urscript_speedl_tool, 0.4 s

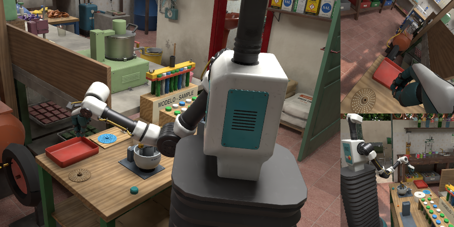R -309 709 1251, 2 100 -2, -70 3 71, 0, tips 15 43 123, 24 52 125, 5 52 125, -10 41 58, -21 40 52. Base. Camera 881, 3 43 90, 100 -6 0

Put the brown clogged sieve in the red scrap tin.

speedl(in_tool([0.051, -0.036, 0.230, -0.02, -0.01, -0.54]), a=5)
rq_move(184)
set_thumb([0.000, -0.032, 0.004])
set_index([0.000, 0.027, 0.000])
set_middle([0.002, 0.025, 0.002])
set_ring([0.000, 0.002, 0.008])
set_little([0.002, -0.005, 0.011])
set_base([0.000, 0.000, 0.000])
